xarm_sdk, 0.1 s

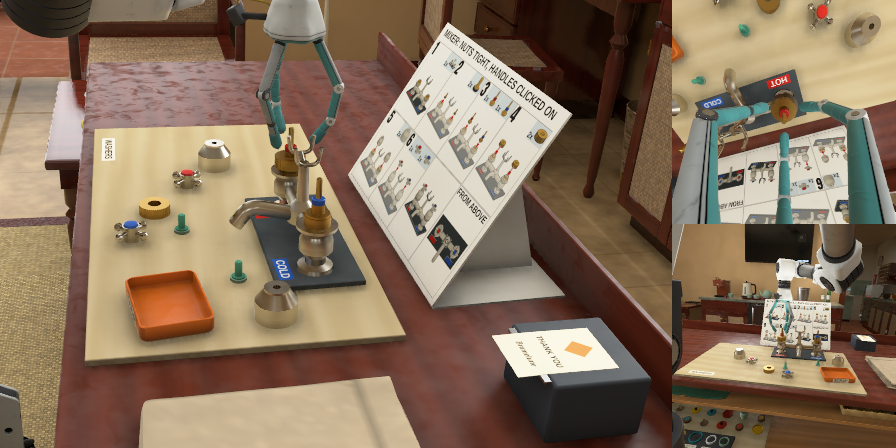R 663 -200 141, 0 0 -100, 79 61 0, 54, tips 0 -34 199, 30 16 199, -29 17 200. Base. Camera 298 -1375 626, 31 83 -45, 94 -33 6
arm.set_servo_cartesian([662.7, -199.7, 140.6, -179.9, 0.2, 127.5])
arm.set_gripper_position(265)
arm.move_thumb(0.0, -33.5, 199.1)
arm.move_index(29.6, 16.3, 198.9)
arm.move_middle(-28.8, 17.3, 200.0)
base.move(0.0, 0.0, 0.0)

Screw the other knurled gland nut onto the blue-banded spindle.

arm.set_servo_cartesian([646.9, -195.6, 173.6, -179.9, 0.1, 133.5])
arm.set_gripper_position(266)
arm.move_thumb(0.0, -33.7, 199.0)
arm.move_index(29.8, 16.4, 198.9)
arm.move_middle(-29.0, 18.0, 200.0)
base.move(-0.2, 0.0, 0.0)
